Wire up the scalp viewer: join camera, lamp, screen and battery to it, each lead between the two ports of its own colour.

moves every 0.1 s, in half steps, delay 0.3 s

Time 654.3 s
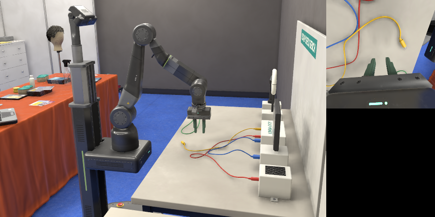C516 R535654657502599514400501508029e472531676

R479502495498486502500
R488500498498492500500
R494500499500496500500
hold
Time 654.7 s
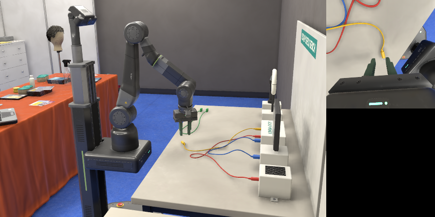C516 R521654654498599514402501479029e466529676

hold
hold
hold
hold
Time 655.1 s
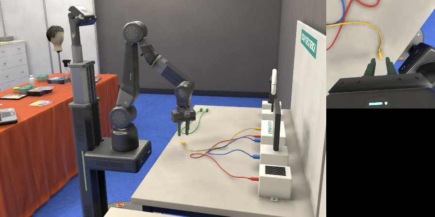C516 R520655654497599514403500476029e466529676

R502500502
hold
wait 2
R500516502500494500500
R501532504500488500500
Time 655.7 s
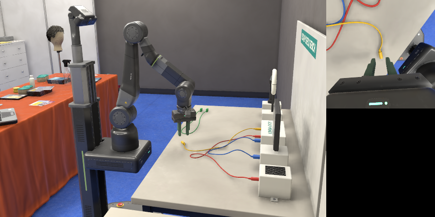C516 R521655654497599514403500476029e466529676

R501544504500488500500
R499544504500490500500
R498536502
R498522502
R498512500
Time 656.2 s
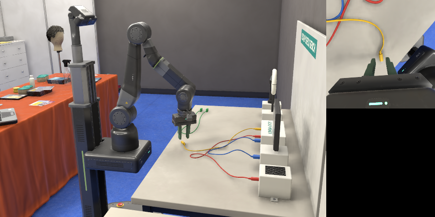C516 R521662655496599514405500469029e474531675

R498508500
R500504500
hold
R500498500500500500471
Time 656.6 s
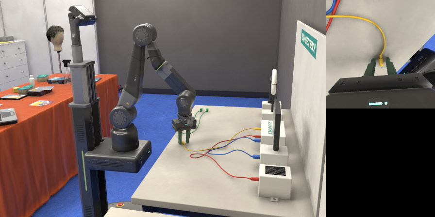C516 R521667655496599513405500468029e478533674

hold
hold
hold
hold
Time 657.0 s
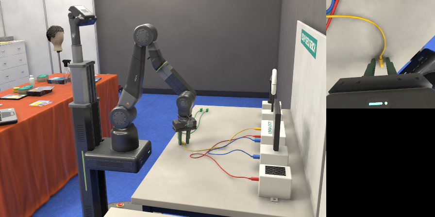C516 R521667655495599514405500468024e478533674

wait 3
R498480500
R500456500
R507430503500506500500
R519418507500518500500
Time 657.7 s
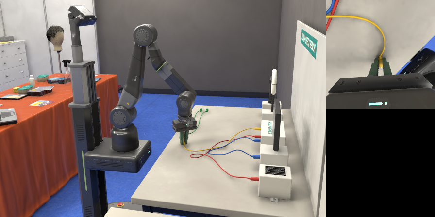C516 R521666655495599514405500468012e477532674

R547434514500542500500
R575460522500564500500
R591484525500578500500
R594494527502582500500
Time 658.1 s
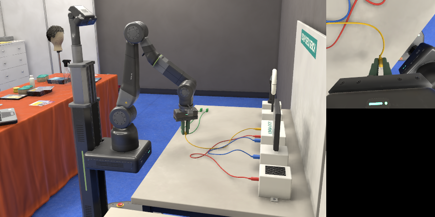C516 R526650656498599514401500483012e466529677

R594498527502582500500
R593500525500582500500
R593500525500584500500
R593500525500584498500
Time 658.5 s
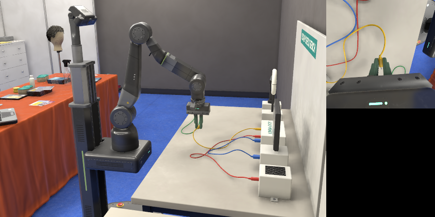C516 R548648663506599512412499547012e475531678

R593500525500582498500
R591498525500582500500
R591498523502584500500
R589498524502582498500
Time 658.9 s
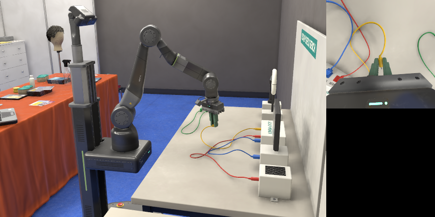C516 R569649668512599506455500589012e487536681

R578500519500572498500
R562498518500558498500
R540498511500542498500
R525498506500526500500
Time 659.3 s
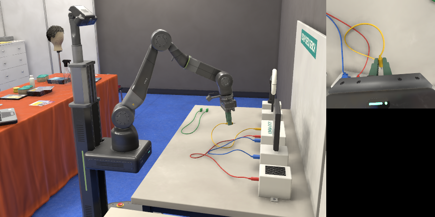C516 R585649673513599499504500600012e499542685

R512498502500514500500
R506498501502508500500
hold
R500500500500500500500
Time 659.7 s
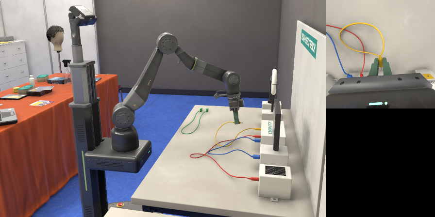C516 R592648675513599496526500597012e504545687

hold
R498498500
hold
hold
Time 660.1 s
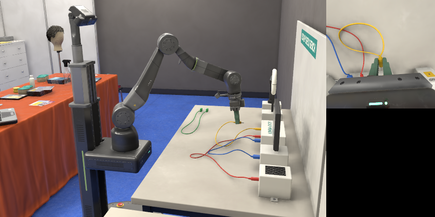C516 R593649675513599496527500596012e504545687

R498498498
R496496499
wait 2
R498500498
hold
B501503500
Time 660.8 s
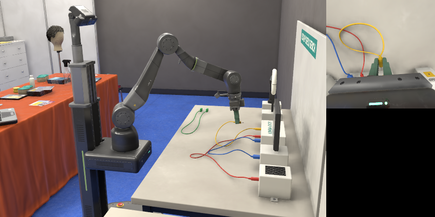C516 R592648675513599496527500596012e504545687

B501513500
B502527500
B503542500
B504552501
B504558501
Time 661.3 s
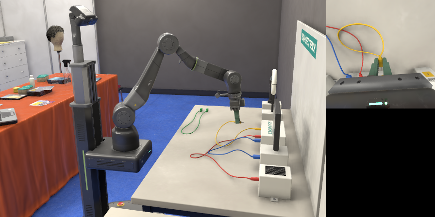C516 R594648679513599497527499596012e506545691

B504561501
B504560500
B503555501
B503546501
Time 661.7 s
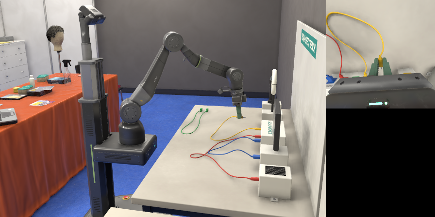C516 R601648703513599496527500596012e513545714

B502534500
B502521500
hold
hold
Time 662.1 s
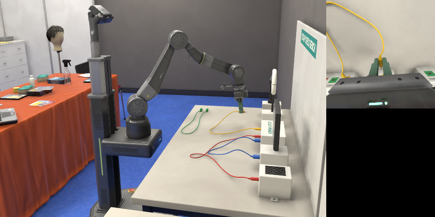C516 R608648723513599496527500596012e520545734

hold
hold
hold
hold
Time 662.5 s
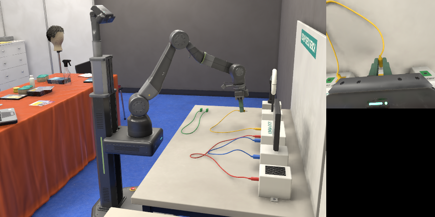C516 R608648724513599497527500596012e520545736

hold
R517504493
R538512485
R550530483
R550542483
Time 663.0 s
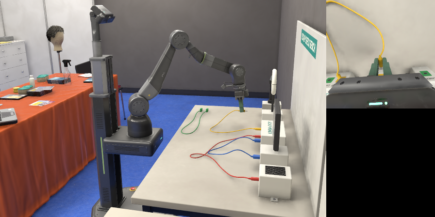C516 R609648724513599496527500596012e522546736

R540536487
R529520491
R517506493
R509500494
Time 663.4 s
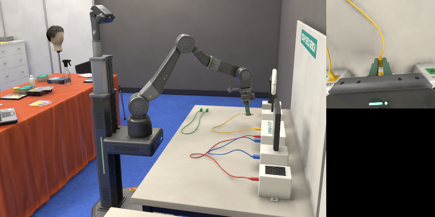C516 R619656721513599496527500596012e532554735

R504498497
hold
hold
hold
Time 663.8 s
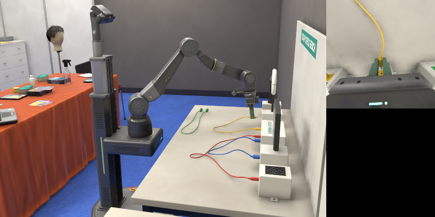C516 R623657720513599496527500596012e534556734

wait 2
R503498495
R509498490500502498500
R511498492
R509498494
R510498496
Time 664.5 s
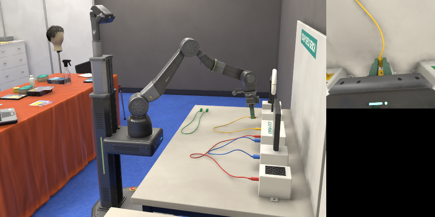C516 R624657719513599496527500596012e535557734

R512498496
R512498496
R512498496
R513498494
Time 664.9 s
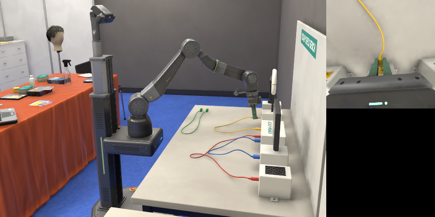C516 R627657718514599496528500596012e537558733

R513500494
R513500494
R515500491
R517500491
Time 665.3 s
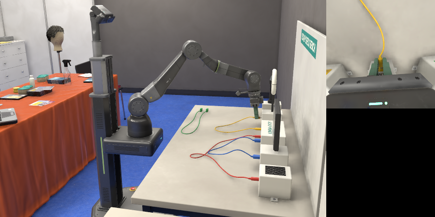C516 R629657718513599496527500596012e539560733

R519500491
R517500491
R513500494
R509500494
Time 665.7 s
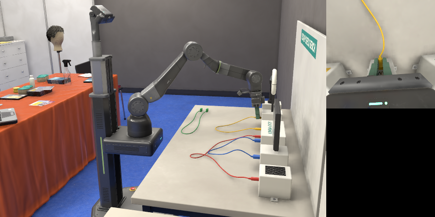C516 R631657717512599497527500596012e540562733

R503500495
R499500496
R495500497
R495498497
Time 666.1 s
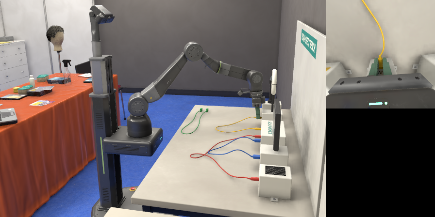C516 R631657717513599497527500596012e540561733

hold
R495498497
hold
R498498498500500500500
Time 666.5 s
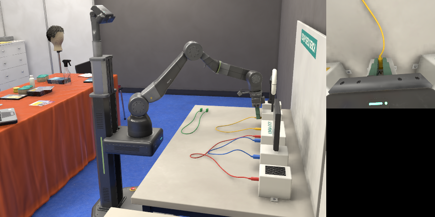C516 R631657717514599497527499596012e539561733

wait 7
R498498500500500500518
hold
hold
hold
hold
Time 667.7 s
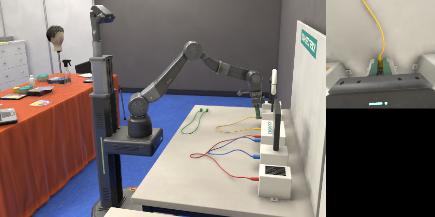C516 R631657717514599497527499596013e539561733

hold
R494478499
R485458505500498500492
R463456531500482500500
R441470561500464502500
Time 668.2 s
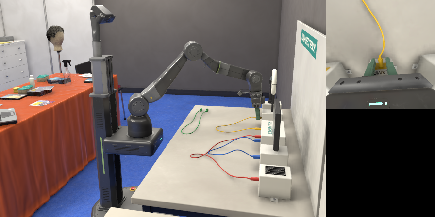C516 R630656717513599497527499596030e539560733

R425488584499452504500
R417500595499446506500
R411506600499442506500
R411508600501440506500
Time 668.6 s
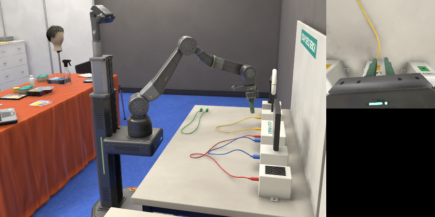C516 R619650729513599499505500600022e529551737

R411508600499440506500
R413508598499442506500
R413506598497442507500
R413506596497442507500
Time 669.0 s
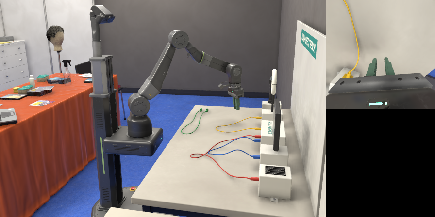C516 R601652750508600503462500592022e517544745

R411506596497442505500
R412508594497442505500
R423506584497448505500
R437504569498458502500
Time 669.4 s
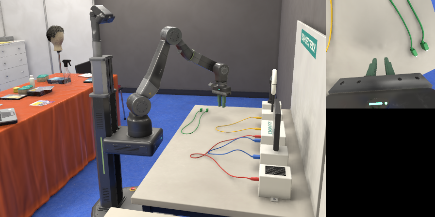C516 R582653771503600502426500568022e507540753

R455502548498470502500
R472502529500482502500
R487502516500490500500
R491500508
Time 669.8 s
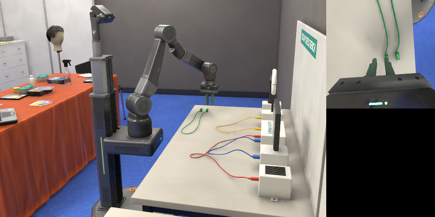C516 R568654786500600500409500541022e501538759

R494498503500498500500
hold
hold
hold
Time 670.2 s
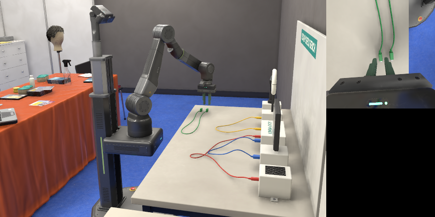C516 R566655788500600500407500536022e499538760

hold
hold
R499500496
hold
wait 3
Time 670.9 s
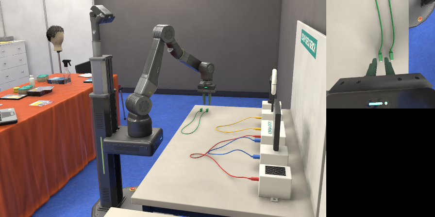C516 R566655788500600500407500536022e500538760

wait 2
R492504503504498510500
R485508507509498519500
R481510507511498527500
R479510506511496527500
R484514503507496519500
R490516502504498510500
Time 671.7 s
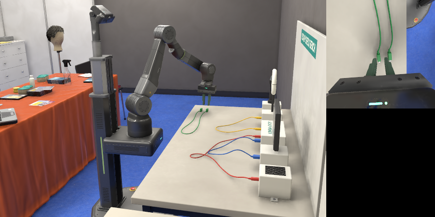C516 R564657790488599505407487535022e503540760

R494512499
R498508498
R500508498
R500512498
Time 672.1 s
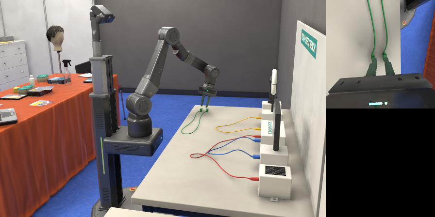C516 R561660790479597507408478532022e507542761

R502508498
R505504495499500494500
R511506494493500483500
R511506494489502471500
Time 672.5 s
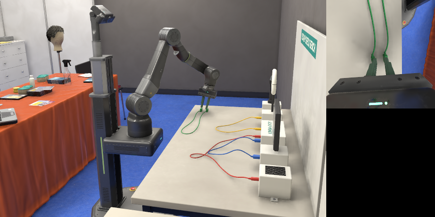C516 R562661790479598507408478532021e508543762

R513508492488500465500
R513508492488500464500
R511510494486500464500
R511510494486500466500
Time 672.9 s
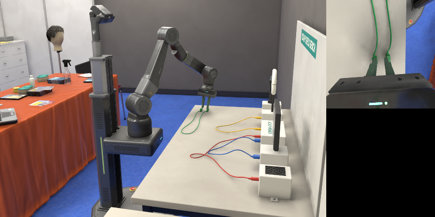C516 R564661789494600502406493534021e503541762

R509510494489504469500
R508510497491508473500
R510508498493512481500
R513504496499516492500
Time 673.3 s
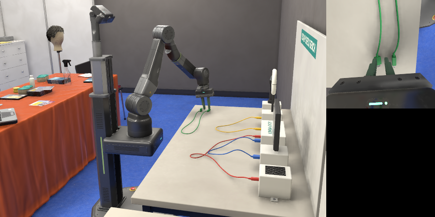C516 R567663788519598492408521533022e499539764

R515500493507514503500
R515498493513508508500
R510502496520502509500
R504504497524498508496
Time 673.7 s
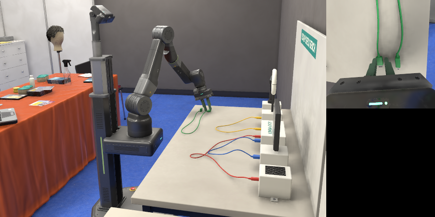C516 R570665788528595487414531541022e500541766

R500502498522496509500
R498500498515498508500
hold
R498500500502500502500
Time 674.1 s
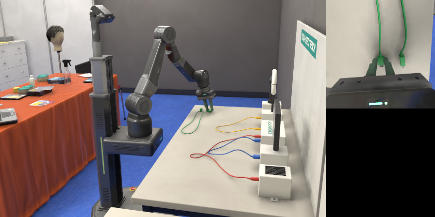C516 R571665787521598503413517546020e502540762

hold
R498500498
hold
hold
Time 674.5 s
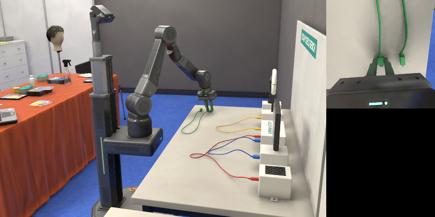C516 R571665787519598506412514546020e502540761

R498504498503500508500
R498506498509500515500
R500508498509500517500
R500508498509500515490
R500508498506500509490
R500506498503500504490
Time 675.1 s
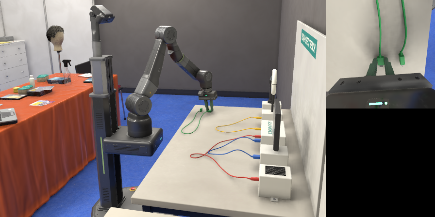C516 R571666787512599510412507546020e505541760

hold
R500504498
R500484498
R502460498500502500500
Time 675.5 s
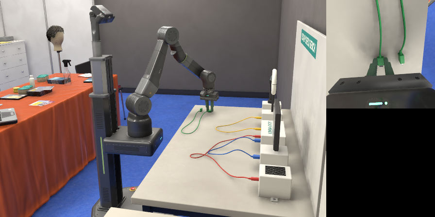C516 R571666787507599513411500546019e506541760

R511428494500508500500
R528414487500518500500
R565432475500544500500
R602464465500568500500
R623486457500582500500
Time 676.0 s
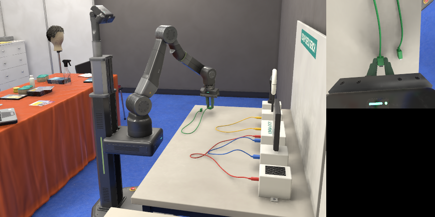C516 R573656787507599512413500550019e501538755

R626496454500586500500
R626500452500586500500
R626500452500586500500
R624502453500584498500
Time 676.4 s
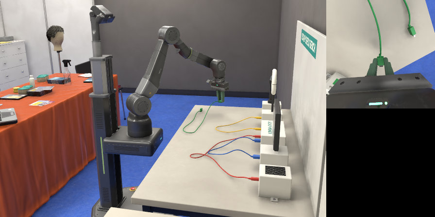C516 R598648778512599506456499590019e513544755

R616506456500578498500
R592526466500554498500
R565542477500526498500
R542536485500508498500
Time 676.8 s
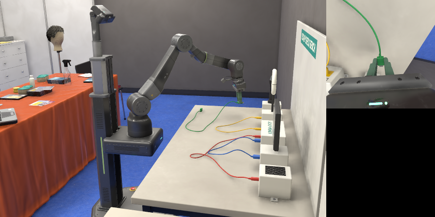C516 R622649770513599499509500600019e532558756

R529520489
R517506493
R510500496
hold
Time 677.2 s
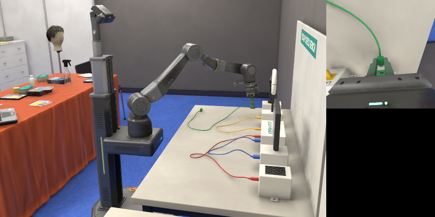C516 R636656765513599496527500596019e542568756

R500498498
hold
hold
hold
